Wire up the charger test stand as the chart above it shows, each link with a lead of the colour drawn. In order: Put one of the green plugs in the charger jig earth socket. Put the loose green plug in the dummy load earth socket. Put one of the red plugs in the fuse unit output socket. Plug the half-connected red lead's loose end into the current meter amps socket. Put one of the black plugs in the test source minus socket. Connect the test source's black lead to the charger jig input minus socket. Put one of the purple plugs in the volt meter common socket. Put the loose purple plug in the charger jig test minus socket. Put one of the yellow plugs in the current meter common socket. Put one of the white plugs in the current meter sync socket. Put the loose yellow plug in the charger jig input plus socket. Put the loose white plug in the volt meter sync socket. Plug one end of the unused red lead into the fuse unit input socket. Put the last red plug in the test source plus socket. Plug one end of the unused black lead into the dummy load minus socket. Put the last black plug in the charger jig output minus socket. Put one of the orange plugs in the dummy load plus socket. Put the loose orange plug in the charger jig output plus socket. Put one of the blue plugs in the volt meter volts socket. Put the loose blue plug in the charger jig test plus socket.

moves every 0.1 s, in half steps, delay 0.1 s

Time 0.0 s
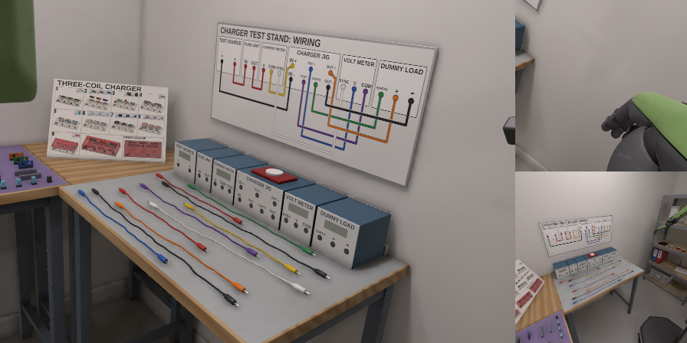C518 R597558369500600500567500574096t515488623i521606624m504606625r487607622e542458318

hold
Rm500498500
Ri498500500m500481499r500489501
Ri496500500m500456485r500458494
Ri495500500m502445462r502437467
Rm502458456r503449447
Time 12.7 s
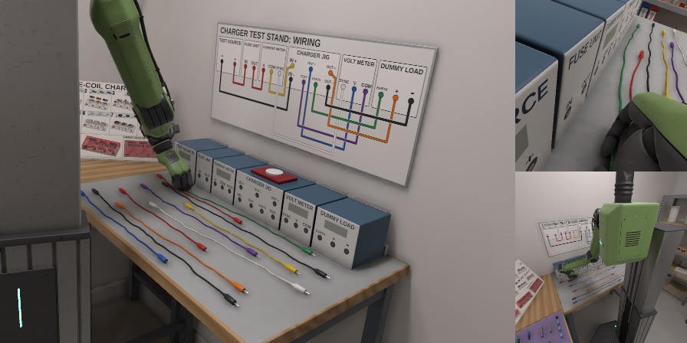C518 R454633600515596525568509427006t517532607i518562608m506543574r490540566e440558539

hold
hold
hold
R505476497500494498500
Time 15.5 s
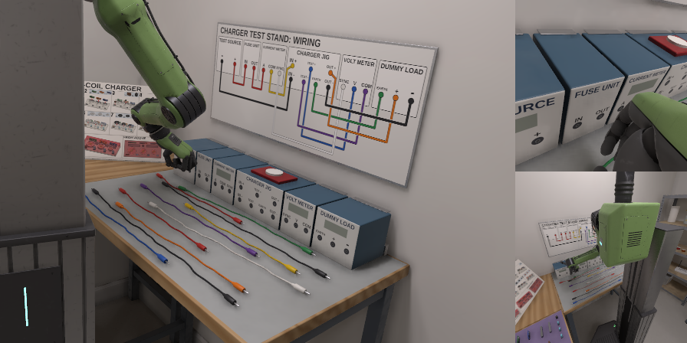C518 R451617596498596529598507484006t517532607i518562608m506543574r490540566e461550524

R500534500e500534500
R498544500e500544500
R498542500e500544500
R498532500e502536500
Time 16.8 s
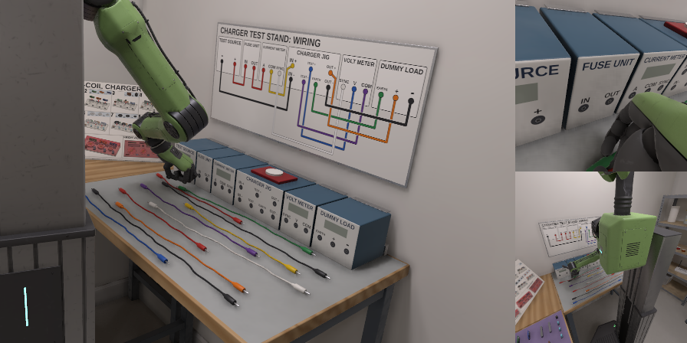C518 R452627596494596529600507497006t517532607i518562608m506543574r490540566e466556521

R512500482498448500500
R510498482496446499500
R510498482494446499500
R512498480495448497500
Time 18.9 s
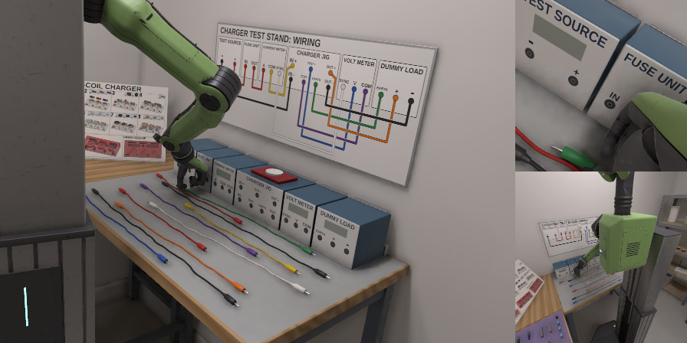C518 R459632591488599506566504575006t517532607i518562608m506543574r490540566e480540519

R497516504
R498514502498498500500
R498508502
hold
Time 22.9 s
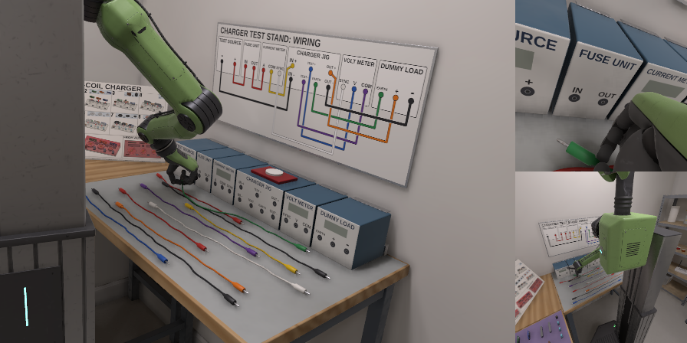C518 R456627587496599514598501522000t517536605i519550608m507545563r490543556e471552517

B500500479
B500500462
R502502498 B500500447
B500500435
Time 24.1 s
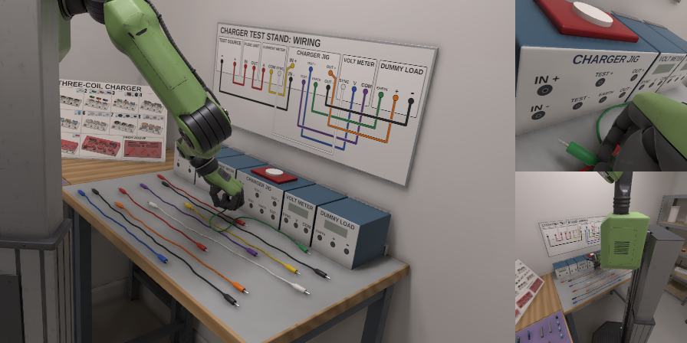C518 R496627543503599514597501477000t517536605i519550608m507545563r490543556e479552473

R497498504
hold
hold
hold
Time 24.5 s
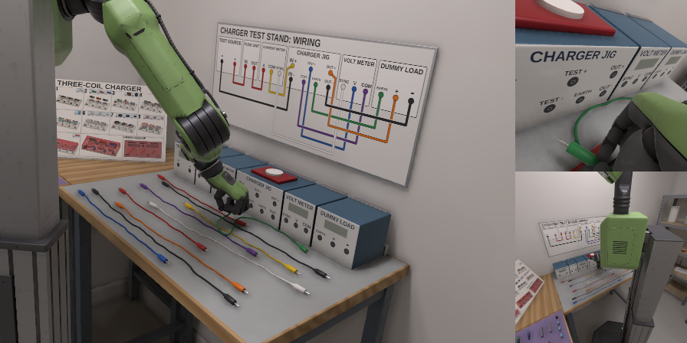C518 R497627540503599514597501474000t517536605i519550608m507545563r490543556e479552471

R500500500
hold
hold
R503498496498512498500
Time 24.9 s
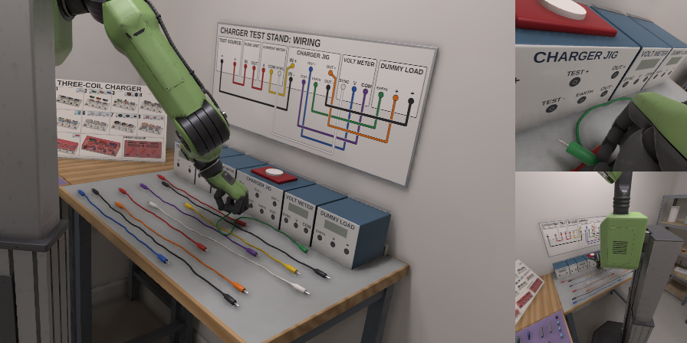C518 R497627540503599514597501474000t517536605i519550608m507545563r490543556e479552472

R506494493497526495500
R506490489496538491500
R509488488494546489500
R512484482491550486500
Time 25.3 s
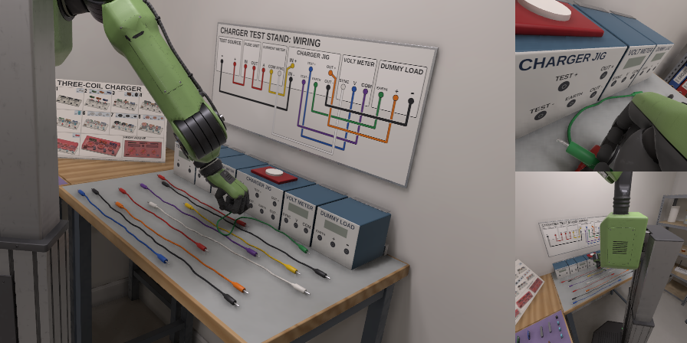C518 R498626539510599511590496456000t517536605i519550608m507545563r490543556e476556476

R517484479489546485500
R523498488488536489500
R529514500491526494500
R530522512496514497500
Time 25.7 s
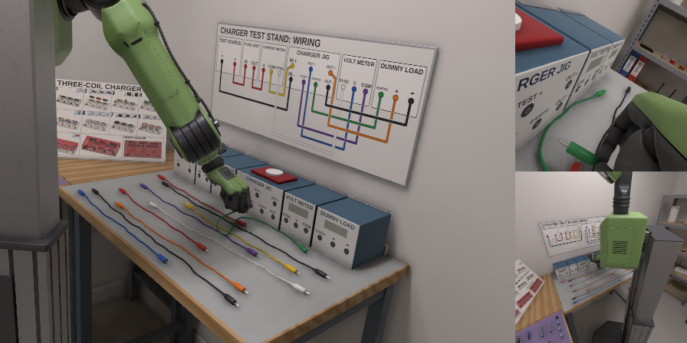C518 R503625535520598499572485433000t517536605i519550608m507545563r490543556e473560484

R527520518498506500500
R518512514
R507504506500500500500
hold
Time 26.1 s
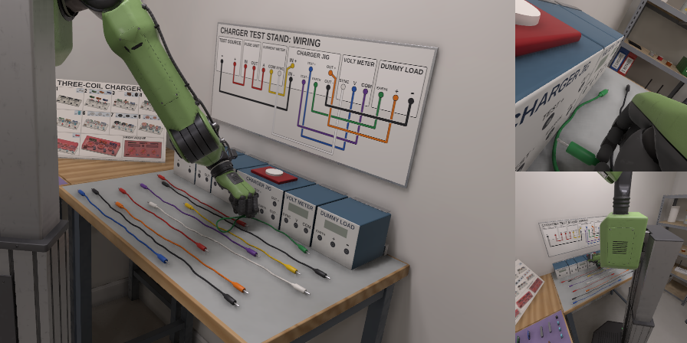C518 R507628538520598497569484429000t517536605i519550608m507545563r490543556e473561488

hold
R500498500
R502496500502498498500
R504496503
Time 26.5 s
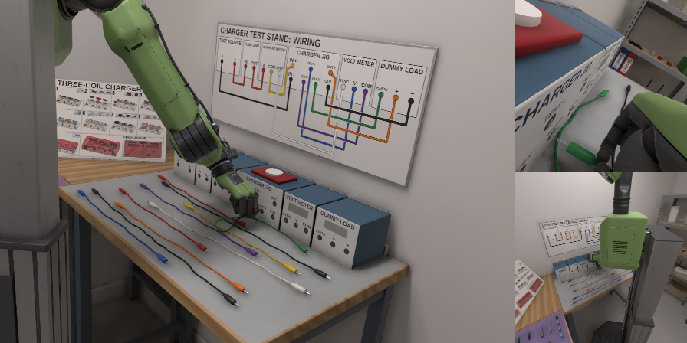C518 R507628538520598497569484430000t517536605i519550608m507545563r490543556e473561488

R505498503
R507500508
R507500508
R505500505
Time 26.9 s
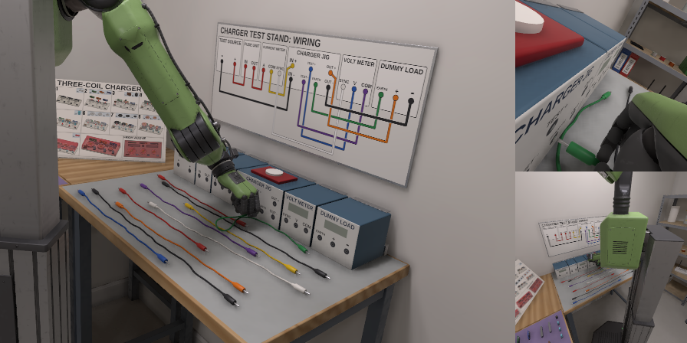C518 R508628539520598499570484430000t517536605i519550608m507545563r490543556e474560489

R505498503
R504498503
hold
hold
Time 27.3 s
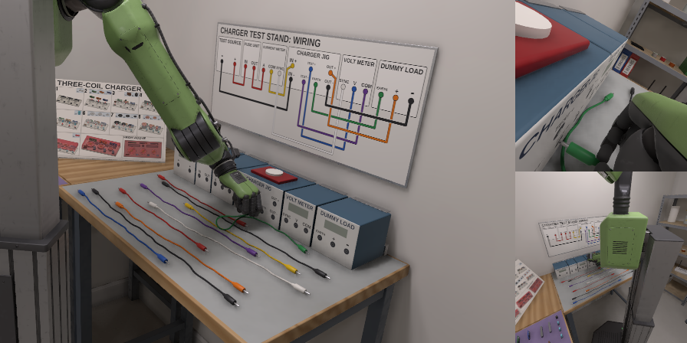C518 R509628540521598498570484430000t517536605i519550608m507545563r490543556e474560489

hold
hold
R502500502
R507502508502500498500
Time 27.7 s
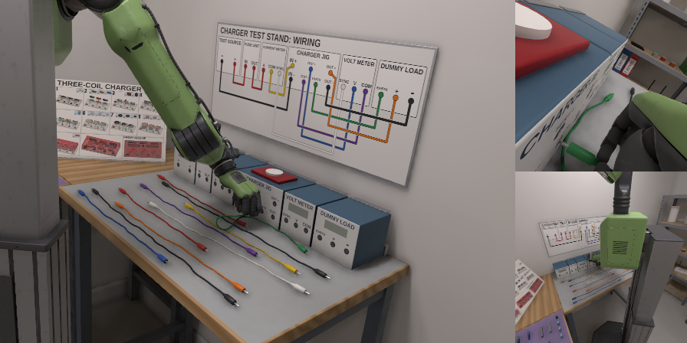C518 R509628540521598498570484430000t517536605i519550608m507545563r490543556e474560489

R514502513504500499500
R517500516
R517500518
R518498520t502505498i501493495m500500501r500500501
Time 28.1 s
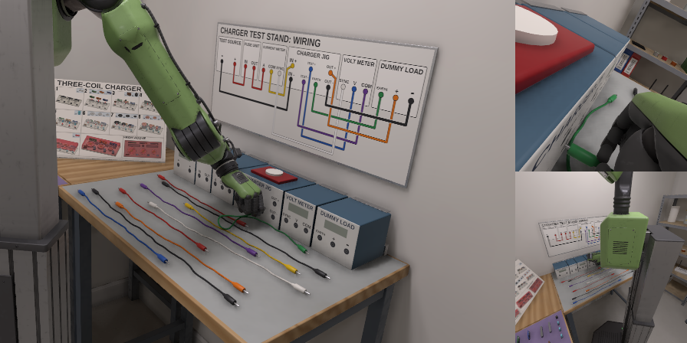C518 R511628541521598500569485430000t515536606i519551608m507545563r490543556e474560491

R518496522
R518496522t503506497i501492494
R521496527502500498500
R521496527t502509496i499491493
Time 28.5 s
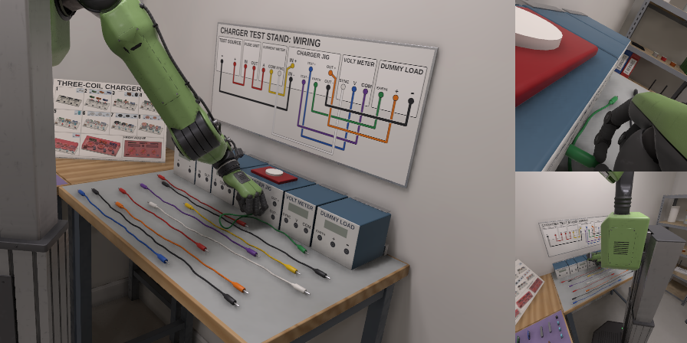C518 R512627542521598499569484429000t515535606i519550608m507545564r490543557e474560492

R516498520
R510500512
R503502507
R501502506502500500500
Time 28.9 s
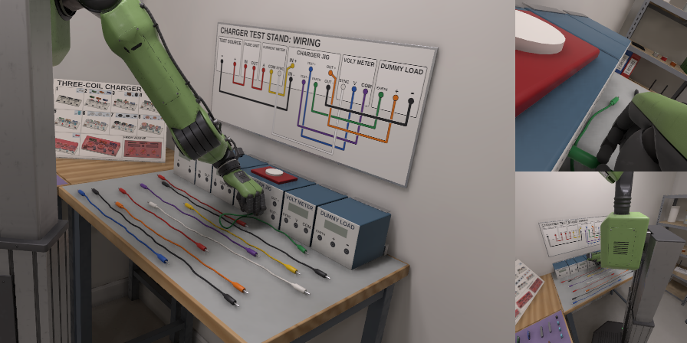C518 R512627542522598500569485429000t515535606i519550609m507545564r490543557e474560491

hold
Rm500500499r500500499
hold
hold
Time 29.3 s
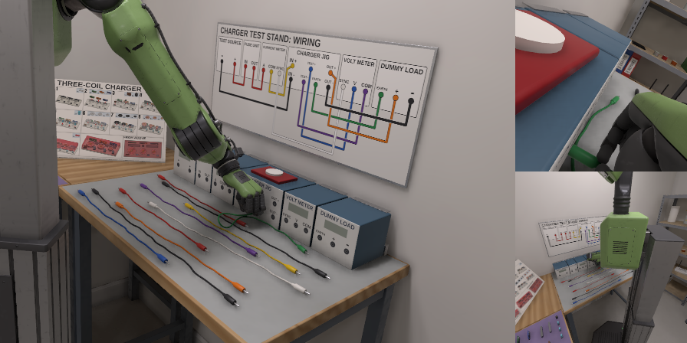C518 R512628542522598500569485429000t516535606i519550609m507545563r490543556e474560491

hold
R502500502
hold
hold
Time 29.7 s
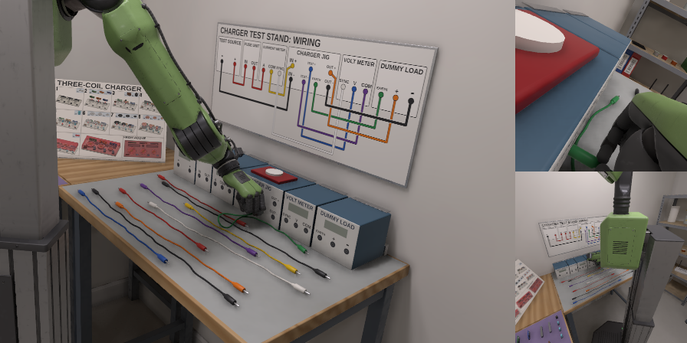C518 R512628542522598500569485429000t516535606i519550609m507545563r490543556e474560491

hold
Ri502492494
Rt502504498i501498497m500499503r500499503
Rt502499500i499507499m500499507r500498508
Rt502497500i499512499m499499510r500499507
Rt501496501i498512500r500499506
Rt501497501m500500505r500499504
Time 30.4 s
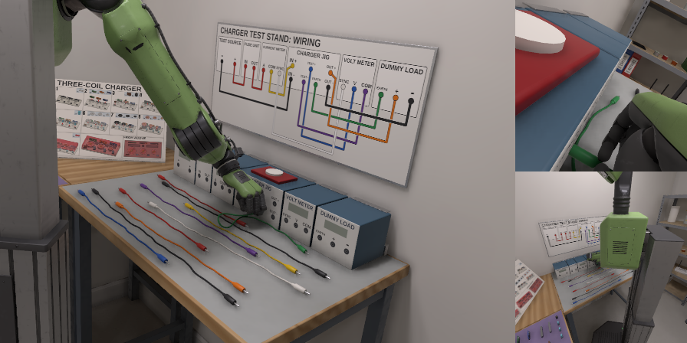C518 R512628542522598500569485429003t517534606i518559607m506543571r490541563e474560491

Ri500502500
Ri500499500
R495490495500500498500
R486466489499498496500
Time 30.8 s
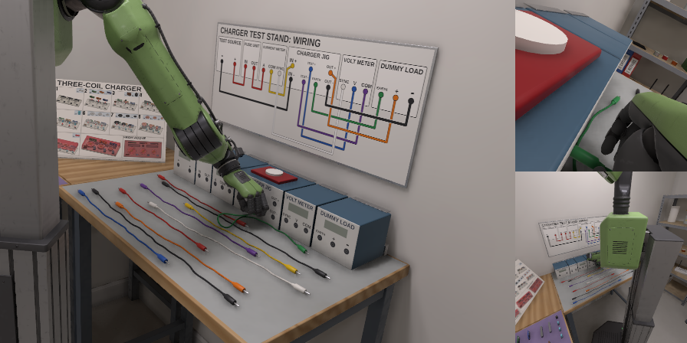C518 R512627542522598500569485429007t518531607i518563608m507543574r490540566e475560491

R486446479498496489500
R499442465501494486500
R523458460502494482500
R546486465503494484500
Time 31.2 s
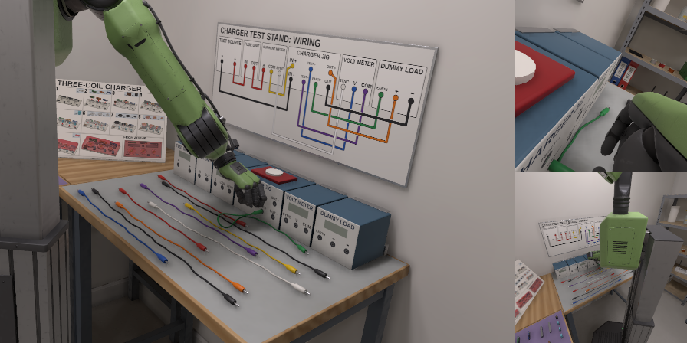C518 R511617537529596501570479431007t518531607i518562608m507543574r490540566e480554483

R554506476502496488500
R535508489
hold
hold
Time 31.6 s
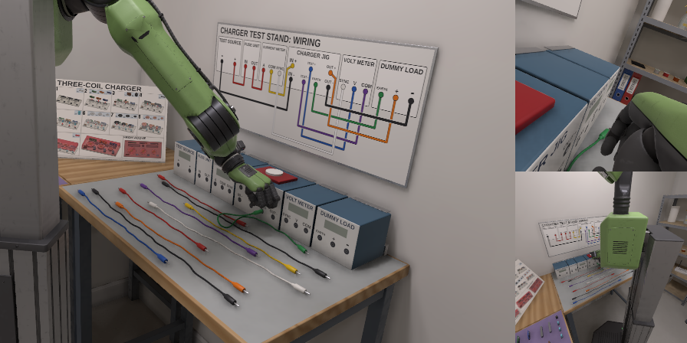C518 R520618533536593503570476433007t518531607i518562608m507543574r490540566e483551481

R498500500
B500500497
B500500484
B500500466
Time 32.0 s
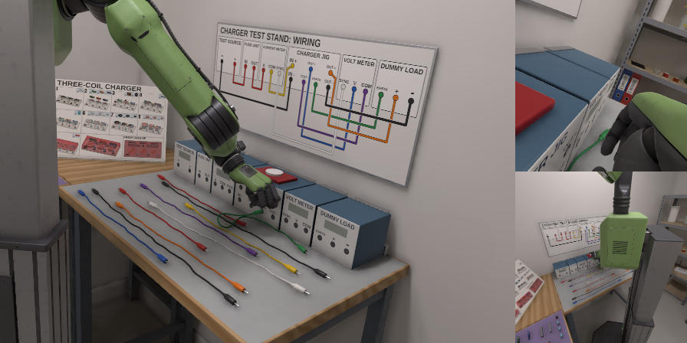C518 R520617532536593503569476432007t518531607i518562608m507543574r490540566e483551480

R498500498 B500500452
R499500496 B500500452
B500500464
hold
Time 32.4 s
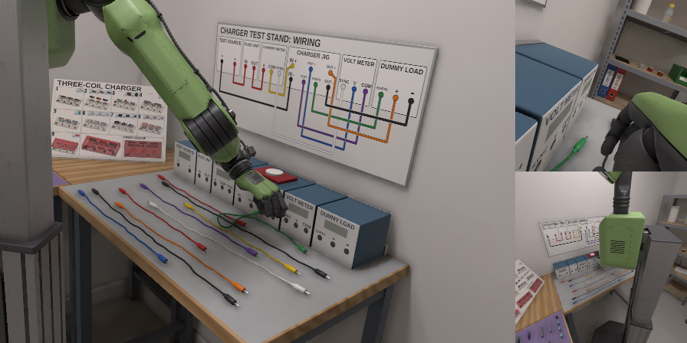C518 R525618514536593499561476424007t518531607i518562608m507543574r490540566e482551466

R499498506
hold
hold
R500500498
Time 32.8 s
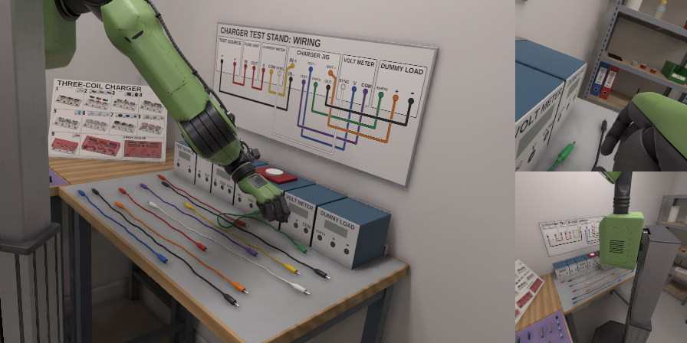C518 R526617513536593498560476423007t518531607i518562608m507543574r490540566e482551466

hold
hold
hold
R521512496509496498500
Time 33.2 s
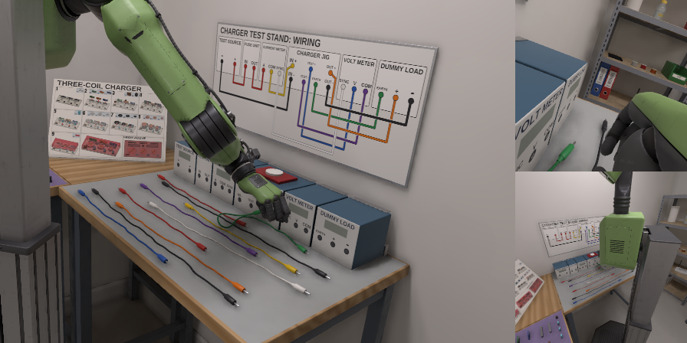C518 R526617513536593498560476423007t518531607i518562608m507543574r490540566e482551466

R545522491516490493500
R567528483522486490500
R578528479524484493500
R577528481520488494500
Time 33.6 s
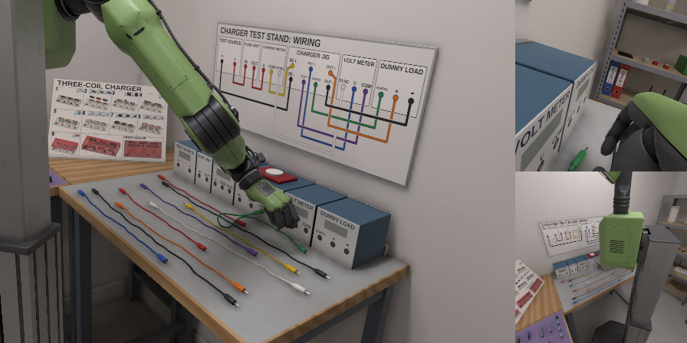C518 R536622511540591512564482425007t518531607i518562608m507543574r490540566e486545463

R570528488513492499500
R549526500508496502500
R531524508504498503500
R512514509502500502500
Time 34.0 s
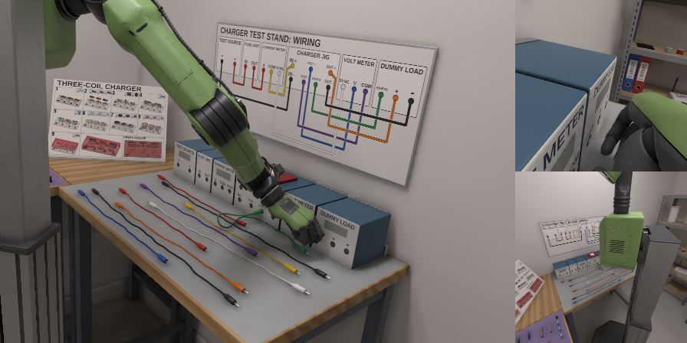C518 R549628510539589521568488427007t518531607i518562608m507543574r490540566e486546465

hold
hold
hold
hold
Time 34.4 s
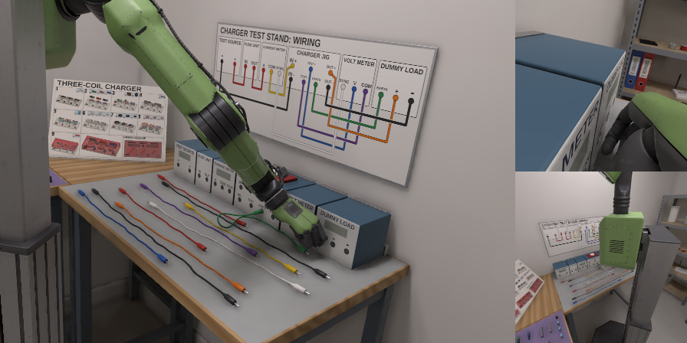C518 R550629511539590522568488427007t518531607i518562608m507543574r490540566e486547466

R500500500
R500506500
R500516500499500504500
R500522500501500504500
R500524500501502504500
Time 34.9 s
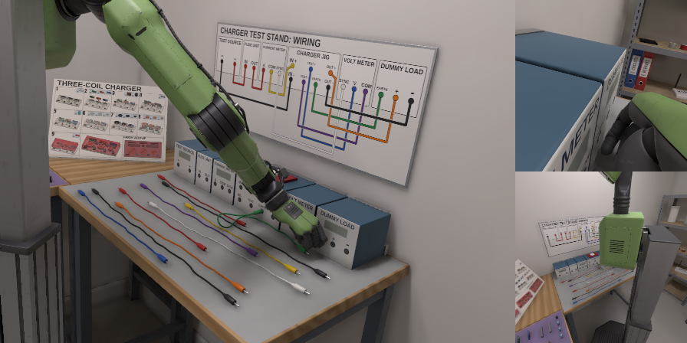C518 R550631510537590522568489427007t518531607i518562608m507543574r490540566e485548467

R495518497
R486510489500500502500
R481500482
R480498479t499501499
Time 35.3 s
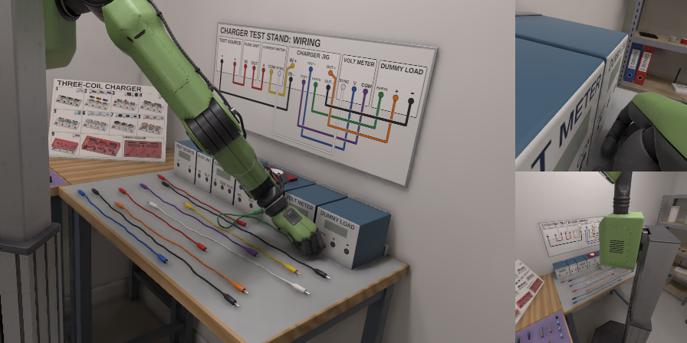C518 R548634509535591522568491427007t518531607i518562608m507543574r490540566e484549466

R480500479
R479500481
R479500481
R479500481500500500500
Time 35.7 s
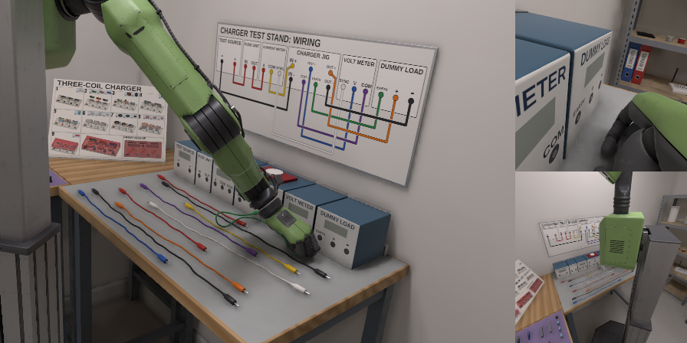C518 R544634505535591522568491427006t517532606i518562608m507543574r490540566e484547461

R482496486
R493490494
R502488502500500498500
hold
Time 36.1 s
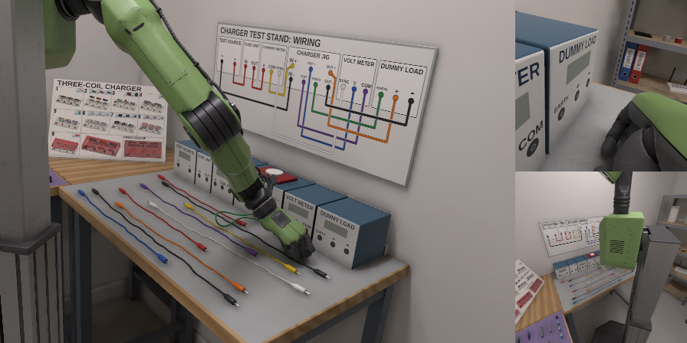C518 R542633503536591522568491427006t517532606i518562608m507543574r490540566e484545459

hold
hold
R492476507494492499500
R483458513488482500500
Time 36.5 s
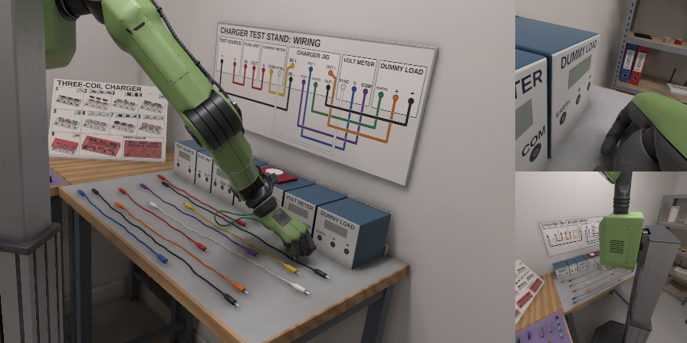C518 R542632503536591522568491427006t517532606i518562608m507543574r490540566e485544459

R473462521479470504500
R466480524471462510500
R466488526467458513500
R470490526465458513500
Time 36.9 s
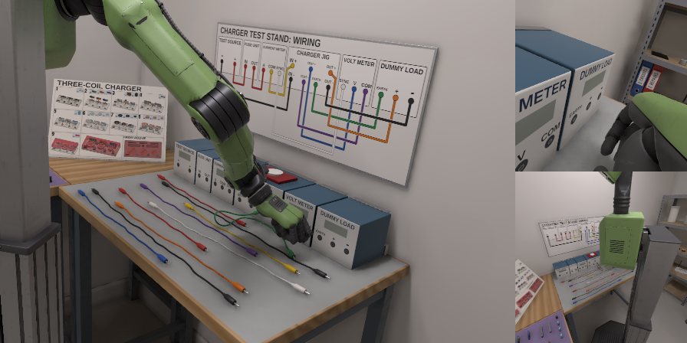C518 R536625507528595514583483446006t517532606i518562608m507543574r490540566e488539457

R475490523467458512500
R477492520469460510500
R479492514472464508500
R481494512476472507500
